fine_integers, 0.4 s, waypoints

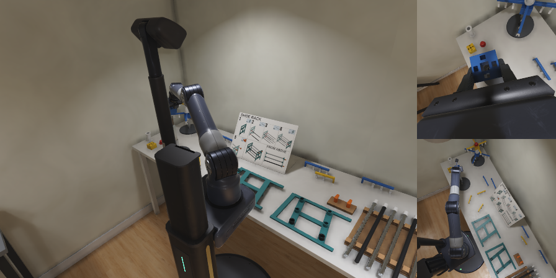R 433 684 349, 21 59 -78, 95 -32 1, 53. Base. Camera -598 -523 960, 66 58 -48, 62 -78 -10
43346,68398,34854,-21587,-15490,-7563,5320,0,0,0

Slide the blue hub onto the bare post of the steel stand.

43419,68661,29855,-21542,-15600,-7330,4368,-4,16,0
